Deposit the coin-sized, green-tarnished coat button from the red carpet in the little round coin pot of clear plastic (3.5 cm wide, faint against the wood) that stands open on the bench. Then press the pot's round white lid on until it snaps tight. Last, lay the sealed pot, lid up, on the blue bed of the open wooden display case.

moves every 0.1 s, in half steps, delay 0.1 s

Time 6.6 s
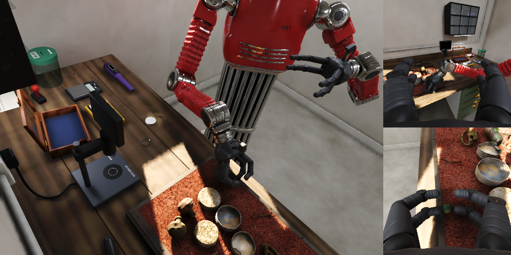C545 R563674363543567439418500443020t518483631i518519630m482519630r482481630e512659473 L602599414404507472472502596126t518574647i518426647m482426647r482574647e710645471

R500500500t500503500i500495500m500495500
Rt500502500i500496500m500496500r500504500
Rt500500499i500498499m500498499r500502499
Rt500502498i500495497m500495497r500505498
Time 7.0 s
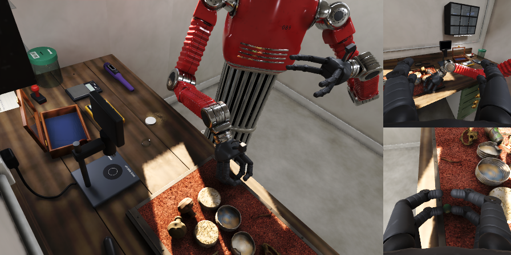C545 R563674363543567439418500443011t518486630i518513630m482515630r482485630e512659473 L602599414404507472472502596126t518574647i518426647m482426647r482574647e710645471

Rt500503497i500493496m500492495r500508496
Rt500503498i500494497m500492496
Ri500497499
hold
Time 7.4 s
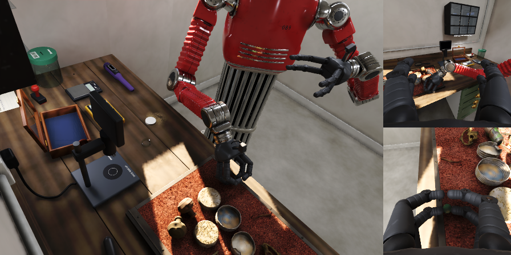C545 R563674363543567439418500443002t518489628i518507627m482515630r482485630e512659473 L602599414404507472472502596126t518574647i518426647m482426647r482574647e710645471

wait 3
R500480500
R498460502e502496490
R492448504
R484450509500504500500
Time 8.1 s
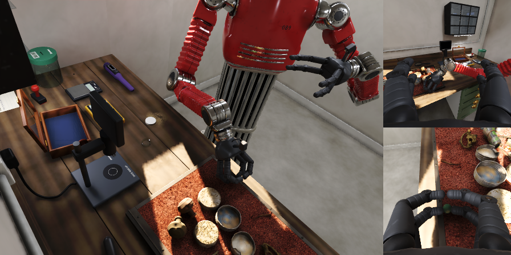C545 R563668363543567439418500443002t518489628i518507627m482515630r482485630e512658471 L602599414404507472472502596126t518574647i518426647m482426647r482574647e710645471

R459462520500510500500
R435480531500514500500
R414490540500518500500e458514550
R408494544500520500500e459514558
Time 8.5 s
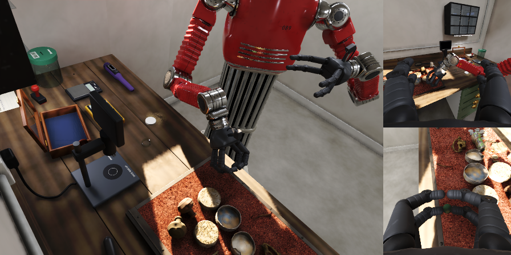C545 R550663369537567435413500451002t518489628i518507627m482515630r482485630e505659477 L602599414404507472472502596126t518574647i518426647m482426647r482574647e710645471

R404498546500522500500e457512562
R402498546500522500500e457506562
R402498546500522500500e459504562
R404496544500520500500e461500560
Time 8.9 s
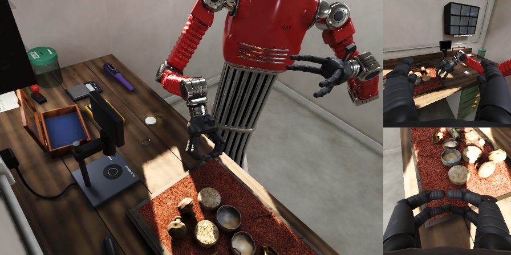C545 R532663378527567431407500463002t518489628i518507627m482515630r482485630e496661490 L602599414404507472472502596126t518574647i518426647m482426647r482574647e710645471

R404498544500520502500e463500561
R402498544500522502500e465498561
R406498544500522500500e469496559
R404498544500522500500e473494559
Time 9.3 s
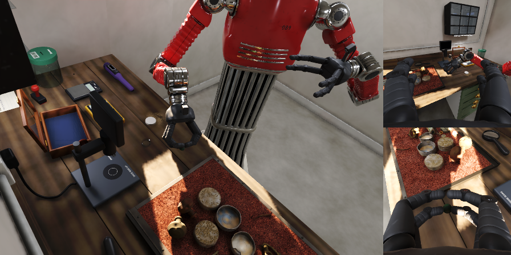C545 R511663387516567427402500478002t518489628i518507627m482515630r482485630e489660503 L602599414404507472472502596126t518574647i518426647m482426647r482574647e710645471

R404500544500522500500e478492557
R406500544500522500500e482492555
R418510539500518500500e488496550
R437524529500514502500e498502540
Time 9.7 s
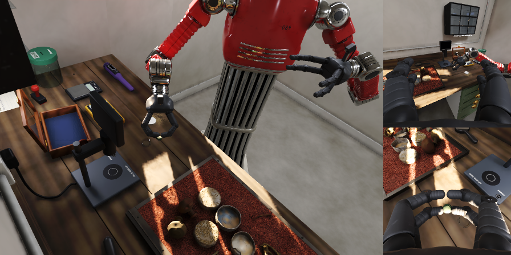C545 R491663396505567426400500493002t518489628i518507627m482515630r482485630e485659515 L602599414404507472472502596126t518574647i518426647m482426647r482574647e710645471

R463532516
R488528505500504500500
R500518500
R502508500
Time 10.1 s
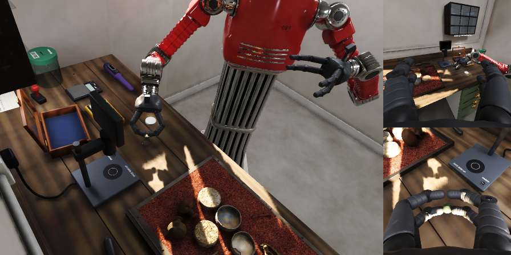C545 R484669399501567425400500498002t518489628i518507627m482515630r482485630e486660519 L602599414404507472472502596126t518574647i518426647m482426647r482574647e710645471

hold
hold
hold
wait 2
R496508500
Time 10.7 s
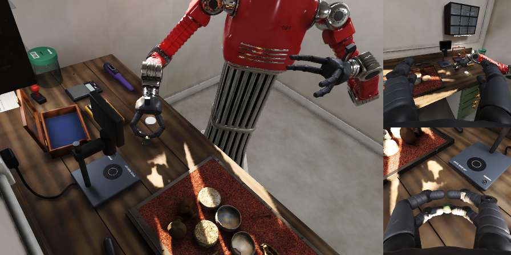C545 R484670399501567426400500499002t518489628i518507627m482515630r482485630e486660519 L602599414404507472472502596126t518574647i518426647m482426647r482574647e710645471

R494518500
R496520500502500500500
R498516502
hold
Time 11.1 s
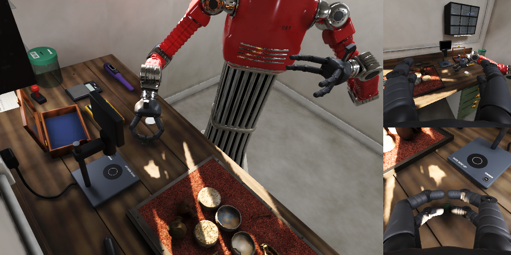C545 R483675399501567426400500499002t518489628i518507627m482515630r482485630e486660520 L602599414404507472472502596126t518574647i518426647m482426647r482574647e710645471

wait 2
R500498500t500499501i500501501m500493497r500506497
Rt500495502i500506502m500499498r500501499
Rt500491503i500512503m500505500r500496500
Rt500490502i500513503m500507500r500494501
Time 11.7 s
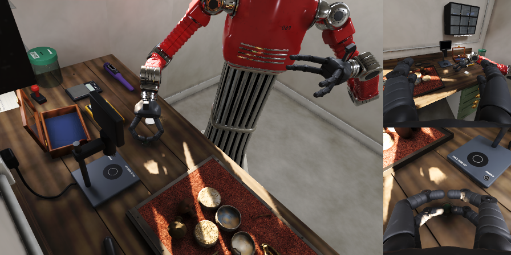C545 R483675399501567426400500499008t518487629i518510628m482515630r482485630e486660520 L602599414404507472472502596126t518574647i518426647m482426647r482574647e710645471

Rm500507501r500493501
Rm500504501r500496501
hold
hold
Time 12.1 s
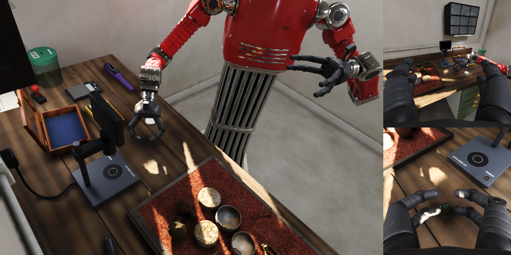C545 R483675399501567426400500499027t518478630i518521631m482522631r482479631e486660520 L602599414404507472472502596126t518574647i518426647m482426647r482574647e710645471

hold
hold
R500480502t500499500i500501500m500501500r500498500
R500460502t500496500i500505500m500505500r500495500
R500446510498500500500t500492501i500508500m500508500r500492500e490492496
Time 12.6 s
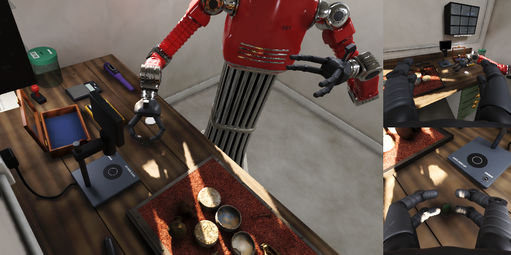C545 R484671399501567426400500499030t518477630i518523631m482523631r482477631e485659519 L602599414404507472472502596126t518574647i518426647m482426647r482574647e710646471

R501446522498502500500t500491501i500509500m500509500r500491500e496496508
R504462550496506500500e506502542
R505482576492508500500t500497500e521508579
R506498594490510500500t500499499e540510606
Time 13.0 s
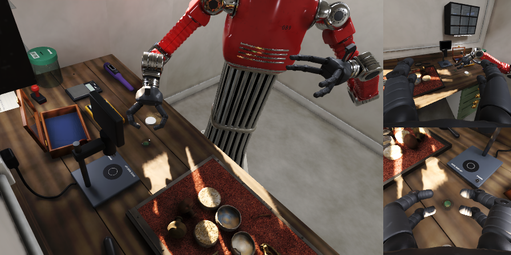C545 R484663408499565424400500502047t518468631i518531631m482531631r482468631e486660528 L602599414404507472472502596126t518574647i518426647m482426647r482574647e710646471

R506506596490510502500e551506612
R504516588492510502500e559500609
R505526576492508502500e562496597
R502528546e545496562
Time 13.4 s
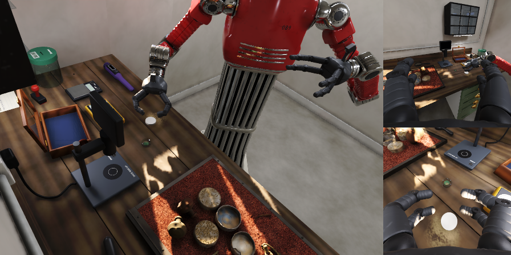C545 R485666427493559420400500509048t518468630i518532631m482532631r482468631e498660550 L602599414404507472472502596126t518574647i518426647m482426647r482574647e710645471

R501526516
R500518500
R500510498
hold
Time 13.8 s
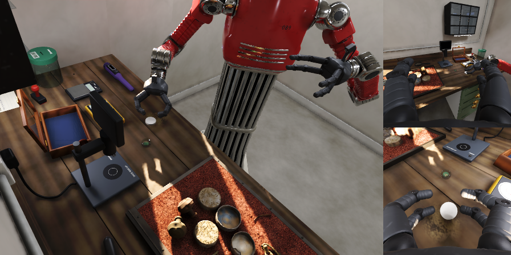C545 R485671429492559420400499509048t518468630i518532631m482532631r482468631e502660554 L602599414404507472472502596126t518574647i518426647m482426647r482574647e710645471

hold
hold
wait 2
R496508498500502498500
R492518494
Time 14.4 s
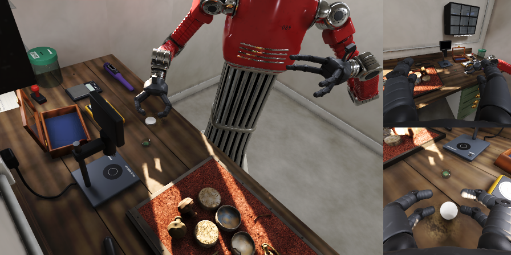C545 R485672428492559420400500510048t518468630i518532631m482532631r482468631e502660553 L602599415404507472472502596126t518574647i518426647m482426647r482574647e710645471

R494522496
R498520498
R500516500
R500514500
